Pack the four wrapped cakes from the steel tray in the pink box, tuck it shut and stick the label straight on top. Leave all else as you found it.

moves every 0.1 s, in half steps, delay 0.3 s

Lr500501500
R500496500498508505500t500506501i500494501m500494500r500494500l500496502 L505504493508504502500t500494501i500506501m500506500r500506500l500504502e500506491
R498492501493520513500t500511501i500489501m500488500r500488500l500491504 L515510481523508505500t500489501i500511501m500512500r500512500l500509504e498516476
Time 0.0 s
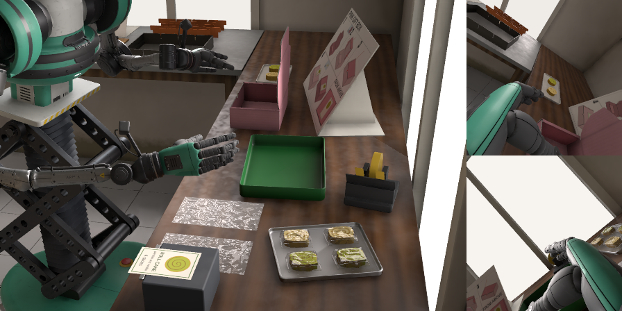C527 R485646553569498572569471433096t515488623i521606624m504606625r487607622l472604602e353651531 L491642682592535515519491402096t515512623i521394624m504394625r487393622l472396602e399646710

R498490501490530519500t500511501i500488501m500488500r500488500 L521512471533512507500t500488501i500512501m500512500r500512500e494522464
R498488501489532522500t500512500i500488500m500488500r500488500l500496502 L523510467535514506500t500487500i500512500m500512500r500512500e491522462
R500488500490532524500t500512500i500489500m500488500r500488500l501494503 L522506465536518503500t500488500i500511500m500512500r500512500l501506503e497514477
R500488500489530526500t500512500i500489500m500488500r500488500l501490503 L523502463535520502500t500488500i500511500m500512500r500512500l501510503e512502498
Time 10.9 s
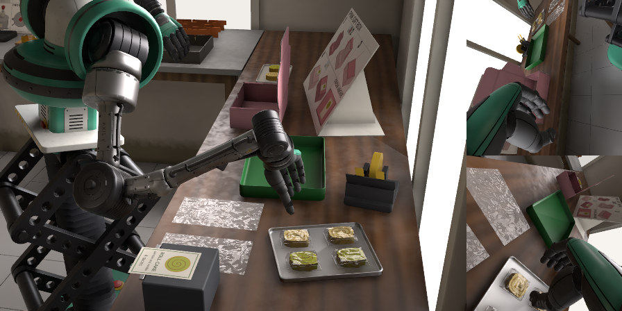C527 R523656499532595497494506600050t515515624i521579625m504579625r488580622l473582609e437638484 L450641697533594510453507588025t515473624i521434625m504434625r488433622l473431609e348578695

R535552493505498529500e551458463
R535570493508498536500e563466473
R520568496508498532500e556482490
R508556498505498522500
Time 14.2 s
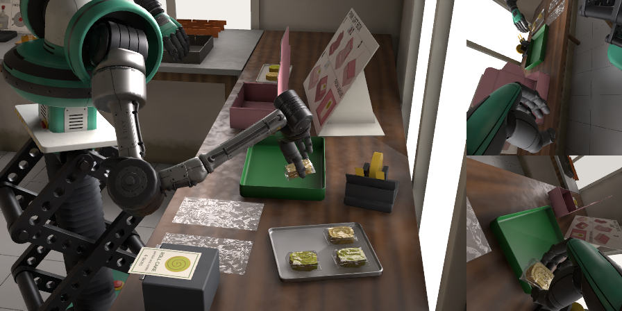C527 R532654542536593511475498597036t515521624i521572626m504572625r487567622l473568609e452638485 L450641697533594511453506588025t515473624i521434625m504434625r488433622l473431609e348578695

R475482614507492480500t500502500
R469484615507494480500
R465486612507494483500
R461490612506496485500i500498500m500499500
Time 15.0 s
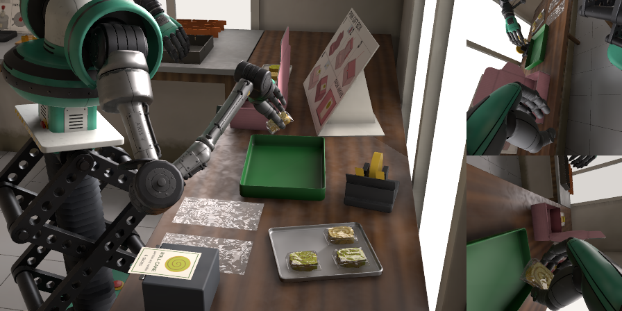C527 R520648591557579522467498594035t515521625i521571626m504571625r487567622l473568609e461643495 L450641697533594511453506588025t515473624i521434625m504434625r488433622l473431609e348578695

R462504614504510507500l500499500e524536603
R470506616502514512500i500498500e521530618
R478508619501516518500m500499500l500499500e518522629
R493508617498520526500r500498499
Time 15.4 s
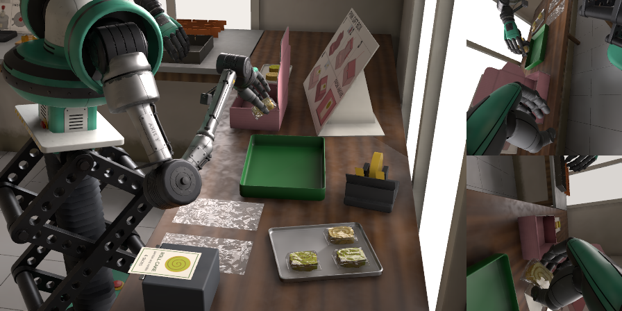C527 R512648611557579521471496596034t515522625i521571626m504571625r487566622l472567609e466650513 L450641697533594511453506588025t515473624i521434625m504434625r488433622l473431609e348578695

R508508616498522530500m500499500l500499500e534490625
R523508610497524531500t500503500m500499500e558464603
R536508604495524532500r500499500e575444584
R548506597495524532500i500498500m500499500l500499500e579430575
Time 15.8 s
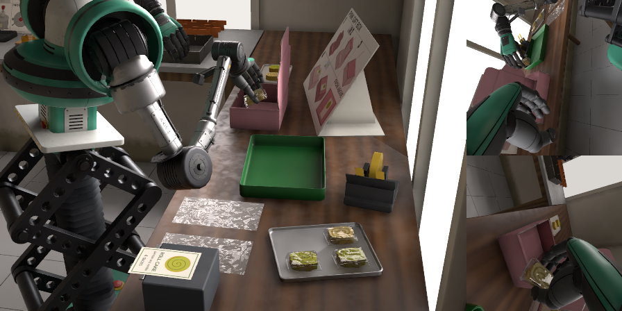C527 R510650637543589512487493599033t515522625i521570626m504570625r487564621l472566609e471652539 L450641697533594511453506588025t515473624i521434625m504434625r488433622l473431609e348578695

R551506586497522531500r500498500e570428567
R536502553500516521500t499503499i500497499m500498499l500499500e542452541
Rt499504499l500499500
R503500501m500498500
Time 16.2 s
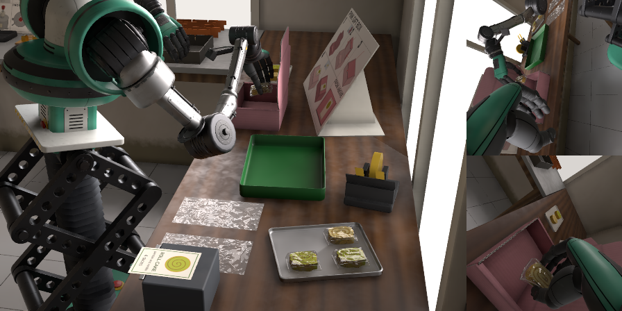C527 R519652655524597502504497600032t516522625i521570626m504569626r487564622l472565609e486639555 L450641697533594510453506588025t515473624i521434625m504434625r488433622l473431609e348578695

hold
hold
R499530498e509498484
R499560498e515496469
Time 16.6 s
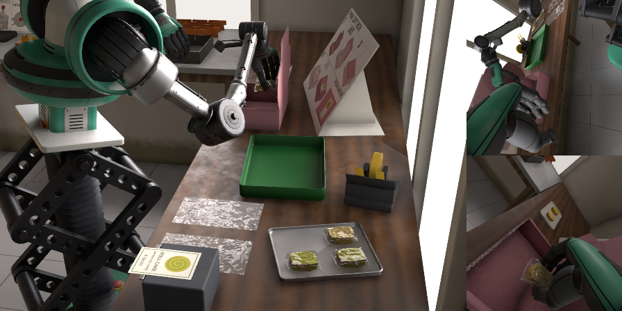C527 R519651656523597503506496600030t515523625i521568625m504568625r487563622l472564609e488637557 L450641697533594510453507588025t515473624i521434625m504434625r488433622l473431609e348578695

R503576494e507504471
R506570494
R505560497
R504548500500500500500
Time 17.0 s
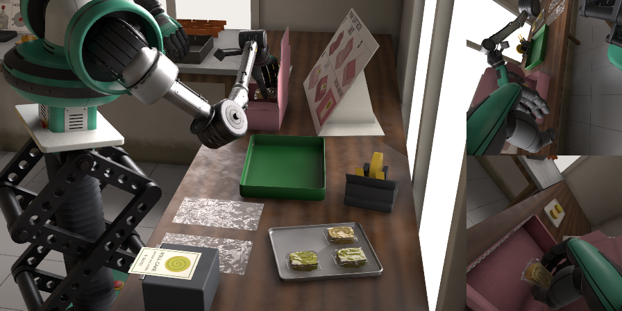C527 R519661656523597502506496600030t515523624i521568625m504568626r487563622l472564609e490637553 L450641697533594510453507588025t515473624i521434625m504434625r488433622l473431609e348578695

R502540499
R500534500i500499500
R499520498t501500500i500501500m500502500r500503500l500504500
R500508500t500496500i500506500m500507500r500510500l500511500
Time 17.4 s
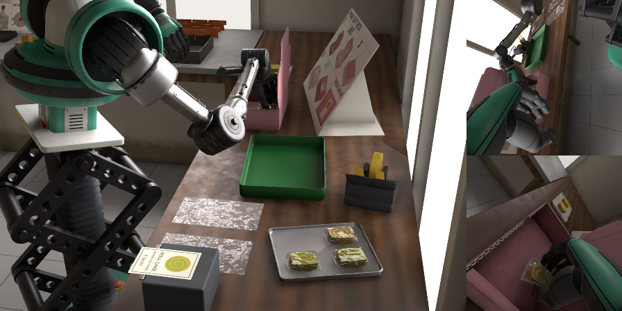C527 R520672656523597502506496600029t515524624i521568625m504568626r487563622l472564609e487639551 L450641697533594510453507588025t515473624i521434625m504434625r488433622l473431609e348578695

R500500500t500493500i500509500m500509500r501510500l500513500
Rt500493500m500507500r500511500l500512500
Rr500507500
Rt500498500
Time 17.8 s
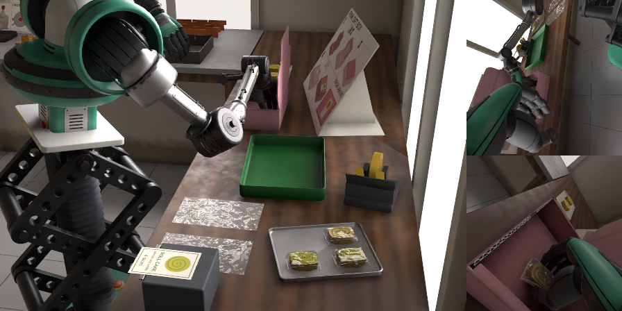C527 R520675655523597502506496600039t515520625i521574625m504574626r487571622l472574609e487640551 L450641697533594510453507588025t515473624i521434625m504434625r488433622l473431609e348578695

hold
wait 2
R499452498
R496406497500498500500t500499500i500502500m500502500r500502500l500501500
R478384489504488503500
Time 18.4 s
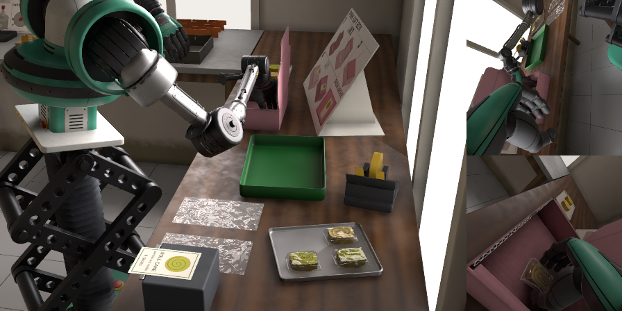C527 R520675656523597502506496600047t515516625i521578625m504577626r487578622l472581609e487640551 L450641697533594510453507588025t515473624i521434625m504434625r488433622l473431609e348578695

R458396477506478503500l500501500
R450406454509472504500t500499500
R453416434509468504500
R464430413508472502500
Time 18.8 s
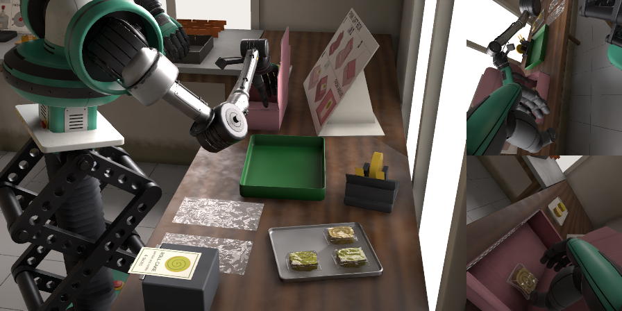C527 R516655654521597506498494600049t515515625i521579625m504579626r487580622l472581609e491637550 L450641697533594510453507588025t515473624i521434625m504434625r488433622l473431609e348578695

R477444399505476502500
R492458388503482501500
R503470384501486502500
R510480381500490500500
